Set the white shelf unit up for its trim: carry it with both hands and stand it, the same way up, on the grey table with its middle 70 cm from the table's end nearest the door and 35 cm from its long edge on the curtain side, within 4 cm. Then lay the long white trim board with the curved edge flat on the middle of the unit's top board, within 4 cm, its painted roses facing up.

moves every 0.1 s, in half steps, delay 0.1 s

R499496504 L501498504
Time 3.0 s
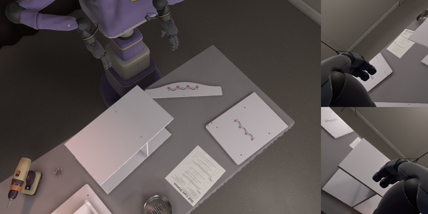C563 R432808472500600501562501422082t517489604i526592607m507592607e343749492 L516795494500600499438501578083t517511604i526408607m507408607e551767570

R494490493497500497500 L498496500500502500500
R486476477492500494500 L493496498500504500500
R475460457485498487500 L488494493500508500500
R464444437479498482500 L485494489500512500500
R456436428477498481500 L482494486498514500500
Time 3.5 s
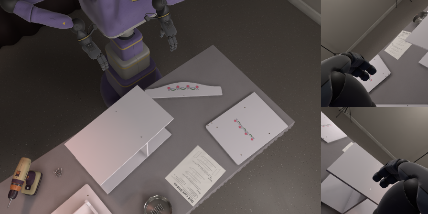C563 R428802465507600493562490422082t517489604i526592607m507592607e342735495 L514795492500600500441500581083t517511604i526408607m507408607e550767569

R455434424476498479500 L482494484498514500500
R455434424476498479500 L482494484500514500500
R455436424476498479500 L482494484500514500500
R455436424474498479500 L482496486500512500500
R455436424474498479500 L482494486500512500500
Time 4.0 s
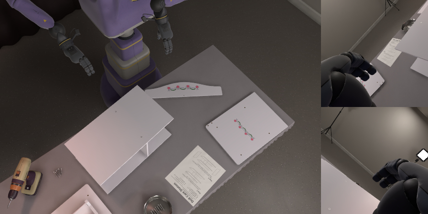C563 R417786443526593473559463428082t517489604i526592607m507592607e337721508 L509794487500600500452500588083t517511604i526408607m507408607e548766566

R457436426476498479500 L482494484500514500500
R457436426476500479500 L482494486498514500500
R457436424476500479500 L482494486498514500500
R457436424474498479500 L482494486500514500500
R457436424474498479500 L482494484500514500500
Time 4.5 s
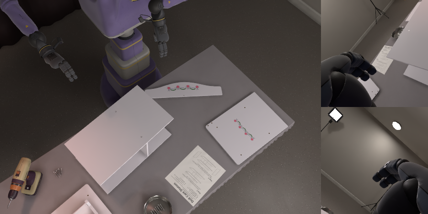C563 R406769421543578454550437440082t517489604i526592607m507592607e331731512 L504793482500600499464501593083t517511604i526408607m507408607e544765563

R457436424476498479500 L480494484500514500500
R457438424476498479500 L482494486500512500500
R457438426474500479500 L484494485498512500500
R464444435477500481500 L485494487498512500500e489486490
R472454451484500485500 L487494491500510500500e494480493
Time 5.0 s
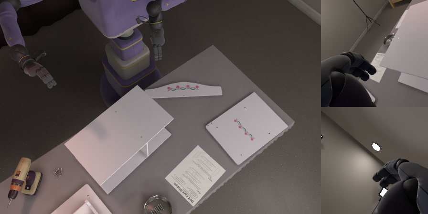C563 R395753399557556440537417458082t517489604i526592607m507592607e334744504 L499793477500600499475501597083t517511604i526408607m507408607e540764560

R483470473489500490500 Le494486493
R492486492 L499496502500502500500
R499494502
hold
hold
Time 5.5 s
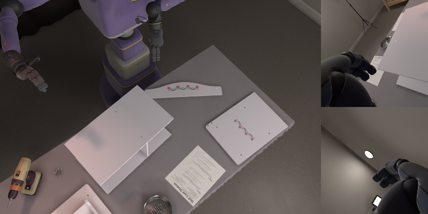C563 R392748393561549437532413463082t517489604i526592607m507592607e338746499 L498792476500600500479500598083t517511604i526408607m507408607e540761559

hold
R501496504
R501494506 L499496506
R502494508
hold
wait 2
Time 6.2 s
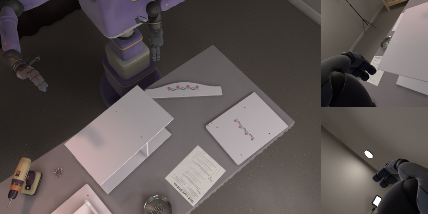C563 R392748394560549437532413463082t517489604i526592607m507592607e337746499 L498792476500600500479500598083t517511604i526408607m507408607e540761559

R501498504 L501498504
R501502504 L501504504
R501508504e503512495 L501510504e496524499
R501516504e503520497 L501518504e493540498
R501524504e503526497 L499524504e493544498
R501528504e503530497 L499528502e495544497
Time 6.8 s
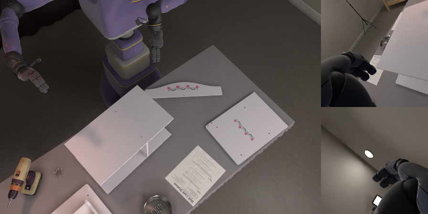C563 R392751394560549437532413463082t517489604i526592607m507592607e337748499 L498796476500600500479500598083t517511604i526408607m507408607e539766559

R501534504e503536497 L501536504e497550497
R501542504e503540497 L501542504e497556497
R501546504e503540497 L501546504e497560497
R501552504e503542497 L501552504e495564497
R501546504e503542497 L501546504500500502500e497558497
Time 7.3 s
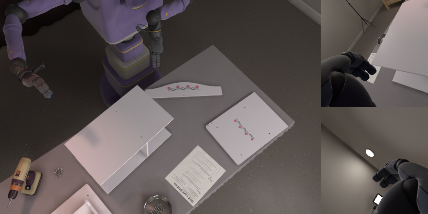C563 R392763393560549437532413463082t517489604i526592607m507592607e338757499 L498807476500600500479500598083t517511604i526408607m507408607e539780559

R501538504e503540497 L500540502e499552494
R501540504e503540497 L500542502e499552494
R501542504e503542497 L499544504e499554494
R501540504e503542497 L499542504e499552494
R501540504e503540497 L501540504e499550494
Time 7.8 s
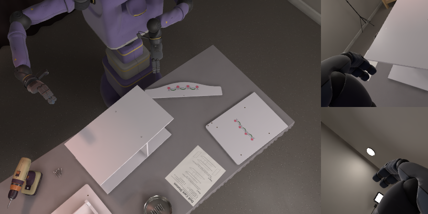C563 R392775393560549437532413463082t517489604i526592607m507592607e338768498 L498820476499600500479500598083t517511604i526408607m507408607e539795558

R501538504500500502500e503538497 L500538502e499548494
R501536504e503536497 L500536502e500546492
R501538504500500500500e503538497 L499540504e500550492
R501542504e503540497 L501542504e501554494
R501540504e503540497 L501540504e500552492
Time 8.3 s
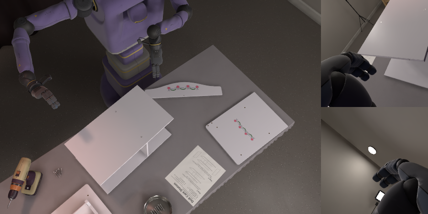C563 R392787393560550438533413462082t517489604i526592607m507592607e338778498 L498831476499600500479500598083t517511604i526408607m507408607e539808556

R501540504e503540497 L500542502e500552492
R501540504e503540497 L499540502e500550492
R501538504e505538495 L501540504e500550492
R501536504e505536495 L501538504e502548491
R501536504e505536495 L501538504e502550491
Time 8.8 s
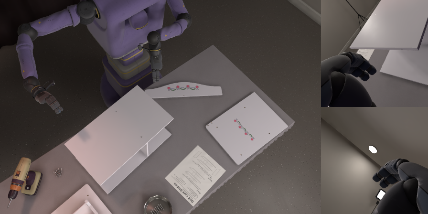C563 R392798393560550437533413462082t517489604i526592607m507592607e339788498 L498843476499600500479500598083t517511604i526408607m507408607e540822555

R501536504e505536497 L500536502e500550490
R501540504e505538495 L500540502e500552490
R501540504e505538495 L499540502e502550489
R500542502e505538495 L501542504e502552491
R500538502e505536495 L501540504e502550491
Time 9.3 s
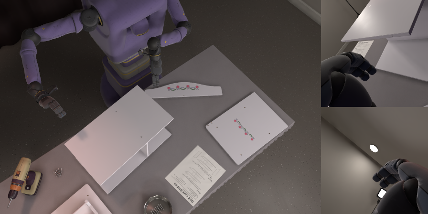C563 R393810393560550438533413462082t517489604i526592607m507592607e339797498 L498854476499600500479500598083t517511604i526408607m507408607e541836553

R501536504e505534495 L501538504e502550489
R501538504e505534497 L500538502e502550489
R501536504e507534496 L500538502e502550489
R501536504e507534496 L499538504e501550487
R501536504e507536496 L499538504e501552487
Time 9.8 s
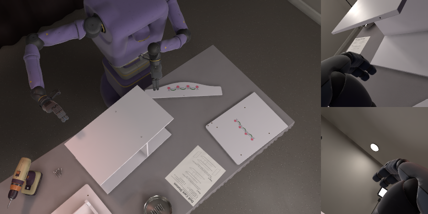C563 R393821393560550437533413462082t517489604i526592607m507592607e341806498 L498865476499600500479500598083t517511604i526408607m507408607e542850550

R501538504e507536496 L500538502e501552487
R501538504e507536494 L500538502e501552487
R501540504e507536494 L500538502e499554488
R499538504e507534494 L499538504e499554488
R499536504e509532496 L499538504e501552487
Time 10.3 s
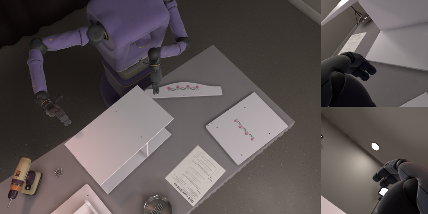C563 R393832393560550438532413462082t517489604i526592607m507592607e342815498 L498876476499600500478500598083t517511604i526408607m507408607e543864548

R501536504e509534494 L501540504e501554487
R500538502e509536494 L500538502e499554488
R501536504e509534494 L499536502e499552486
R499530504e509530496 L499532502e498552484
R499526504e512528497 L499526504e498550482
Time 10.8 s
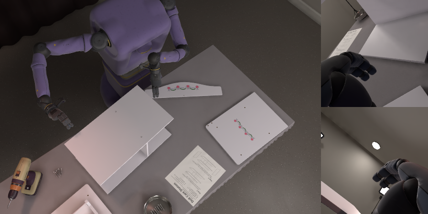C563 R392843393560550438532413462082t517489604i526592607m507592607e344824498 L498887476499600500478500598083t517511604i526408607m507408607e543879544

R499520504e509524496 L501520504e497542486
R499514504e507516496 L501514504e494530491
R499506506 L499508502500502498500e493520498
Le494512499
hold
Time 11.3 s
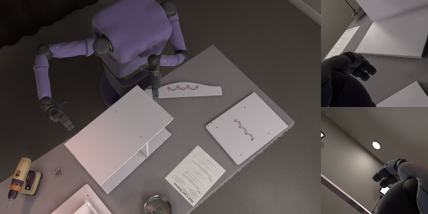C563 R392847394560550437532413462082t517489604i526592607m507592607e346828499 L498892476500600500479500598083t517511604i526408607m507408607e542889541

R500498502 L501498504
hold
hold
L498524511500508500500e524504513
L496546519500518500500e544502522
L496544519500518502500e548496521
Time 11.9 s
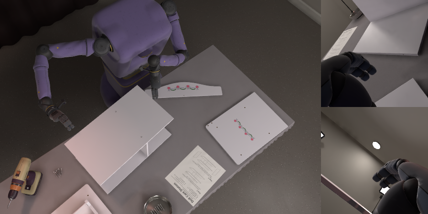C563 R392847394560550438532413462082t517489604i526592607m507592607e346828498 L498895478500600500483500599083t517511604i526408607m507408607e543889542

L497530515500512502500e536492514
L498516509500508500500e520494507
hold
hold
hold
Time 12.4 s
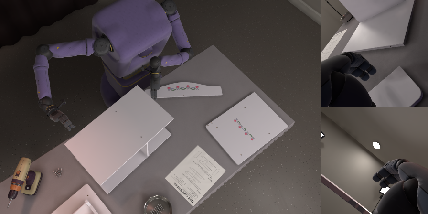C563 R392847394560550438532413462082t517489604i526592607m507592607e346828498 L497901480500600500492500600083t517511604i526408607m507408607e551888546

hold
L500518502t500496501i500505500m500505500
L500536502
L500536502i500505500m500505500
L500522502t500493501i500505500m500505500
L500514502500498500500i500505500m500505500
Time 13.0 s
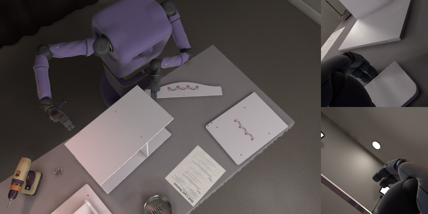C563 R392847394560550438532413462082t517489604i526592607m507592607e346828498 L497907479500600499492501600078t517507605i526413606m507413606e551891547

Lt500494500i500506500m500506500
L501512504504500501500
Lt500493501i500506501m500506501
Lt500495501i500507501m500507501
Lt500498501
Li500501501m500501501
Lt500490502i500506501m500503501
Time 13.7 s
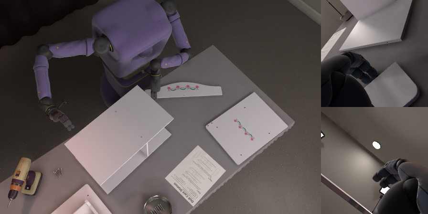C563 R392848394560550438532413462082t517489604i526592607m507592607e346829498 L497907479500600498491502600073t517505605i526416606m507416606e551891548

L500514508t500483501i500510500m500506500
Lt501478501i500515500m500508501
L501514506m500508500
L503510503t501480500i500512500m500506500
L503506503
hold
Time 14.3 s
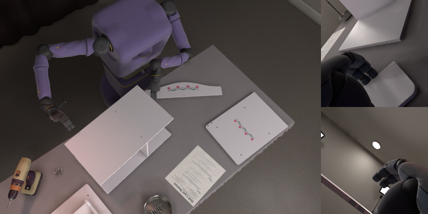C563 R392848394560550438532413462082t517489604i526592607m507592607e346829498 L497906479499600499492501600063t516499606i526420606m507420606e551891548

L503504503i500513499m500506500
L503502503
L503500505
L507496513502496500500
L511492522502492500500
L515488536500488500500
L519488545500486500500e525494510
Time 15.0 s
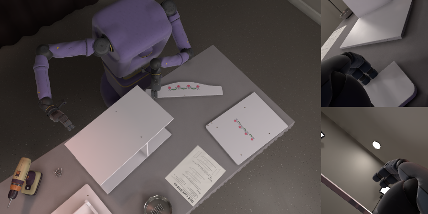C563 R392848394560550438532413462082t517489604i526592607m507592607e346828498 L498906481500600500489500599062t515498606i526421606m507421606e551892548

L520494547502484500500e535484510
L521500542502484500500e533482510
L515506536500486500500t504482499e526488512
L512510526500490500500e519494510
L506504515e510496506
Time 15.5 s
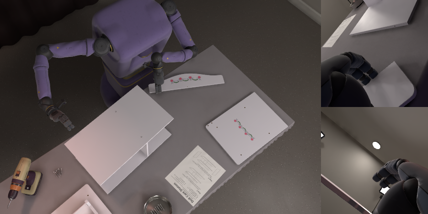C563 R392847394560550438532413462082t517489604i526592607m507592607e346828498 L503906492500600500477500597062t514498606i526421606m507421606e559889552

Le502500501
hold
hold
R500496502498500499500t500505501i500494500m500494500 Lt502487500i500510500m500505500e503494497
R498498500495500497500t500511501i500488500m500488500 L500496502t501496500i500503500m500502500e507484494
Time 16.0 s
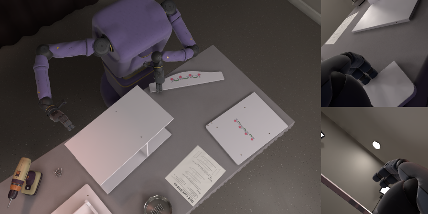C563 R392847394560550437532413462082t517489604i526592607m507592607e346829498 L503907493500600499475501597062t515498606i526420606m507420606e561889553

R498500499493500496500t500512501i500488500m500488500 L500480502500500500500t500501500i500499500m500499500e511468487
R498498499492500494500t500513500i500488500m500488500 L501460498496498499500t500503500i500497500m500497500e514452482
R498498499492498494500t500504500i500498500m500499500 L500440490483500498500t500504500i500495500m500495500e516444480
R497500497492498494500t500514500i500490499m500495500 L498432482472502496500t500504500i500496500m500496500e513454485
R497502497492500494500t500505500i500497500m500499500 L499444478466502496500t501503500i500498500m500498500
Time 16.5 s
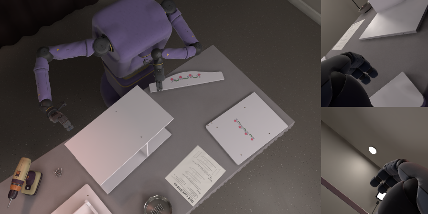C563 R391848393563543435528410468058t517504606i526578607m507578607e345832497 L503898492501600491475509596070t515502605i526416606m507416606e564879549

R497500497492500492500t501516499i500489499m500494500 L498460474464502496500
R497498497492500492500t500497500i500498500m500498500 L498472476464504496500
R497500497492500494500 L498480476464504494500
R497500497490498494500 L500484475464502494500
R497500497492498494500 L498488476464502496500
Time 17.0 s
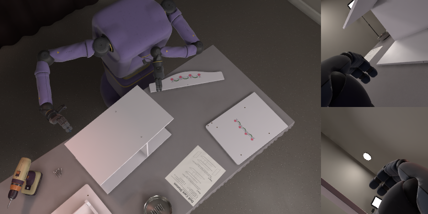C563 R391848391566533433522406475047t517510606i526572607m507572607e346836494 L503889484505591459479541589073t516504605i526415606m507415606e566876549

R497500497492500494500 L498488476464504496500
R497500497492500494500 L500486475464504496500
R499500494492500492500 L504484472464504496500
R497500495492500492500 L505484470464504496500
R497500497492500494500 L505478468464504496500
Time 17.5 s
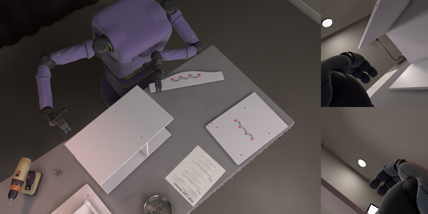C563 R390849389568524431516403482049t517507606i526572607m507572607e347840491 L503885475506573432484568571073t516504605i526415606m507415606e566880552

R497500497492498494500 L507474468464504496500
R497500495492498494500 L512470464464504496500
R499500494492500494500 L517464459464506496500
R497500495490500494500 L523450451464508496500e508486498
R497502495490500492500 L530438443467510498500e507476494
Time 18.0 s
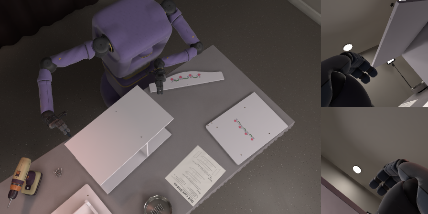C563 R389850387570515430510401489049t517507606i526572607m507572607e348843487 L506877464505547412490588546073t516504605i526415606m507415606e567882554

R496502493492500492500 L530434437467510498500e499478488
R497500495492500494500 L527436434464510496500e489484480
R497500495492500494500 L520440431464510496500e477488473
R496502493492500494500 L516442430466510496500e467488467
R497502495493498496500 L510452440472508494500e465486465
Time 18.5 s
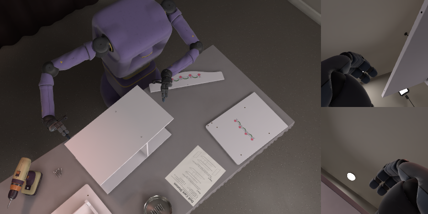C563 R388851384571505430503400497049t517507606i526572607m507572607e351846482 L513860445497517401496598517073t516504605i526415606m507415606e565877549

R499500496495498495500 L507464453476506495500e467486467
R500498498497500497500 L504472466483506498500
R500498500497500497500 L503480477487504499500
L502488489
hold
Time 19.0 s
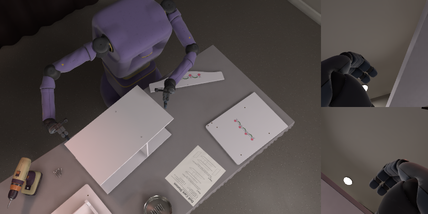C563 R388852383572500430500400500049t517507606i526572607m507572607e353848479 L514852434493500400500600500073t516504605i526415606m507415606e558873542

hold
hold
hold
R512496491t500504500i500495500m500495500 L495496489t500494500i500506500m500506500
R525494477 L489496472
R535496467t500504500i500495500m500495500 L482494461
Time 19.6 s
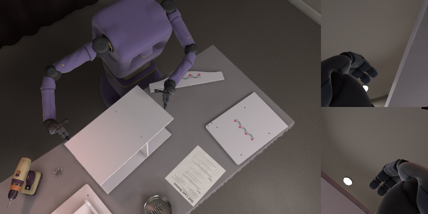C563 R389852381572499430500400500046t517509606i526570607m507570607e354848478 L514852432493500400500600500067t516501606i526418606m507418606e557873541

R537494466500502500500t500504500i500495500m500495500 L483496457t500495500i500505500m500505500
R534494471t500504500i500495500m500495500 L486494460t500495500i500505500m500505500
R529494474t500504500i500495500m500495500 L488494468t500495500i500505500m500505500
R522494482t500504500i500495500m500495500 L490496478t500495500i500505500m500505500
R516496490t500504500i500495500m500495500 L495496487t500495500i500505500m500505500
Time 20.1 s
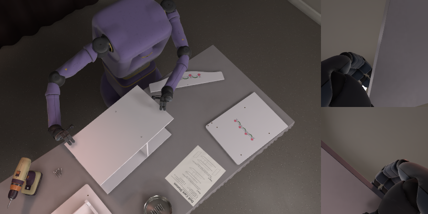C563 R398851372571500430500400500033t517514606i526563607m507563607e360852471 L510851421493500400500600500053t516494606i526426606m507426606e544869533

R507496496t500505500i500495500m500495500 L499496496t500496500i500505500m500505500
Rt500505500i500495500m500495500 L500496500t500496500i500505500m500505500
Rt500505500i500495500m500495500 Lt500496500i500505500m500505500
Rt500505500i500495500m500495500 Lt500496500i500505500m500505500
Rt500505500i500495500m500495500 Lt500496500i500505500m500505500
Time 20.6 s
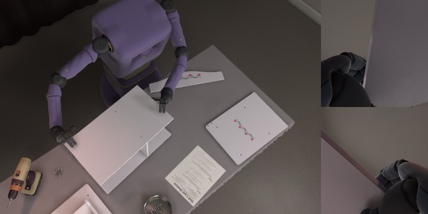C563 R399851371571500430500400500019t517521606i526555607m507555607e362853469 L509852419493500400500600500039t516488606i526433606m507433606e540868532

Rt500505500i500495500m500495500 Lt500496500i500505500m500505500
Rt500505500i500495500m500495500 Lt500496500i500505500m500505500
Rt500506500i500495500m500495500 Lt500496500i500505500m500505500
Rt500500499i500495500m500495500 Lt500496500i500505500m500505500
Rt500505498i500498499m500499499 Lt500496500i500505500m500505500
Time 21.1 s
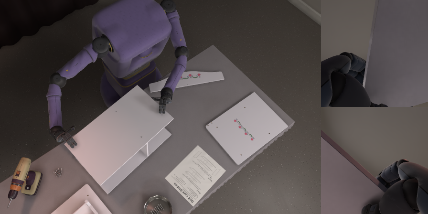C563 R399852371571500430500400500006t517526606i526548607m507548607e362853469 L509852419493500400500600500026t516482606i526441606m507441606e540868532

Rt501517494i500492495m500496497 Lt500496500i500505500m500505500
Rt503528489i500485491m500493496 Lt500496500i500505500m500505500
R501494504t504532486i500481489m500490495 L499496504t500495500i500505500m500505500
Lt500495500i500499500m500499500
Ri500481489m500490495 Lt500495500i500499500
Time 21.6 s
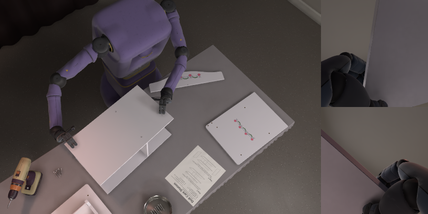C563 R400852371571500430500400500003t517528605i526547606m507547606e362853469 L509851419493500400500600500015t517476606i526446607m507446607e540868532

Rt504531485 Lt500495500
Lt500495500
Lt500495500
Lt500495500
Lt500495500
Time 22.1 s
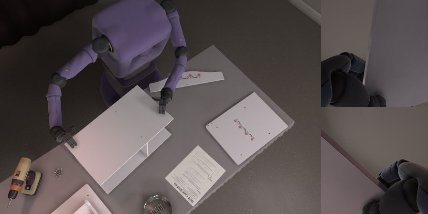C563 R400852371571500430500400500003t517528606i526547606m507547606e362853469 L509852419493500400500600500009t517469606i526444607m507444607e540868532

Lt500495500
Lt500495498i500505498m500503499
R501492504 Lt502484493i500513495m500508497
R501490504 L499494506t503474486i500520490m500512495
L500494508t504472484i500521489m500512495
hold
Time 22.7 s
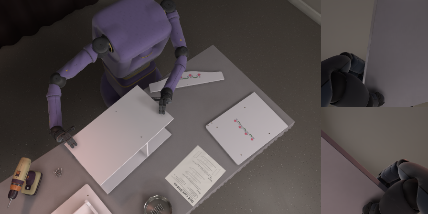C563 R400852371571500430500400500003t517528606i526546606m507546606e362853469 L509852419493500400500600500003t517465605i526446606m507446606e540868532

R501490504
hold
R501484504 L500490508i500520490
R501474506 L502480508
R506458507 L504462509
R511442510 L509440512
R528432514498498500500 L528428520i500516492m500507497
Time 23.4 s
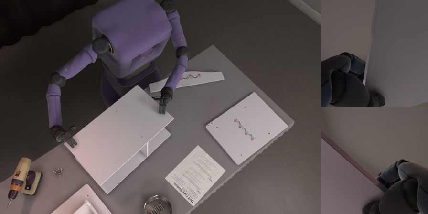C563 R400848371571500430500400500003t517527606i526546606m507546606e361852470 L510850419493501400500600501003t517468605i526449606m507449606e542867532

R559432521 L555430532498498500500e554468518
R586448524500496500500 L580446540498496500500e571470528
R599466525500494498500 L591464546498496499500e573482536
R601482525 L593482545498496499500e568496541
R603488526498496499500 L595486545498496500500e562498543
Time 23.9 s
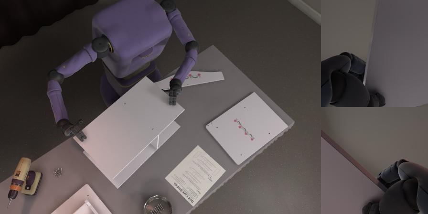C563 R417836375573500432500400500003t517527606i526546606m507546606e359850472 L525837426495500400500600500003t517468605i526449606m507449606e558861539

R602490529498494500500 L596490547498496500500e556498546
R602492529500494500500 L594492547498494500500e551498547
R601500527500496498500 L593502545e544504547
R601510527498496499500 L591510544500496500500e540504546
R588522524498496500500 L582522540500496500500e532506540
